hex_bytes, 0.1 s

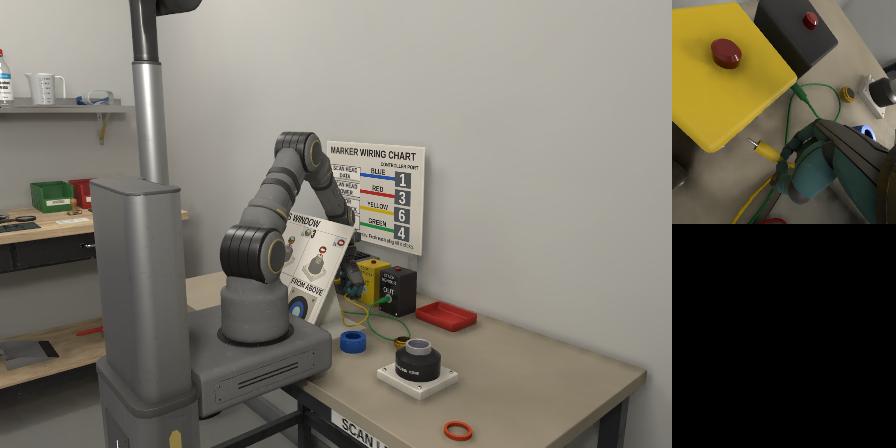R 30 494 1377, -28 91 30, 57 41 -71, 0, tips 14 32 89, 16 44 91, 5 37 53. Base. Camera 531, 0 21 98, 100 0 0

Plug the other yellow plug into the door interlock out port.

80080080080484889CFFF800800800800800800800800800800800800
